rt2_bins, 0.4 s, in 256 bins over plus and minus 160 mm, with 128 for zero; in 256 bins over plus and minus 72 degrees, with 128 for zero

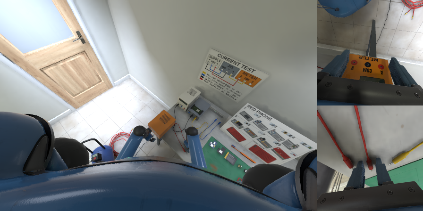R 268 -222 16, -31 -17 -94, 48 -87 0, 28. L 329 109 64, 20 -16 -97, 62 78 0, 94. Base. Camera 98 8 906, 52 6 -85, 12 -99 0

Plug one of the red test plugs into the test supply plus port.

0 128 128 128 128 128 128 254 128 128 128 128 128 128 0 128 128 128
